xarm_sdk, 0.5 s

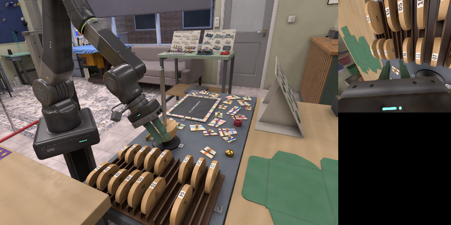R 529 296 131, 41 38 -83, -71 -43 -55, 24. Base. Camera 998 93 464, -81 40 -43, 46 89 -5
arm.set_servo_cartesian([529.2, 296.4, 130.8, -146.5, 5.7, -55.0])
arm.set_gripper_position(186)
base.move(0.0, 0.0, 0.0)

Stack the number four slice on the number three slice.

arm.set_servo_cartesian([657.5, 274.9, 116.8, -173.7, 2.2, -56.4])
base.move(-0.1, -0.1, 0.0)
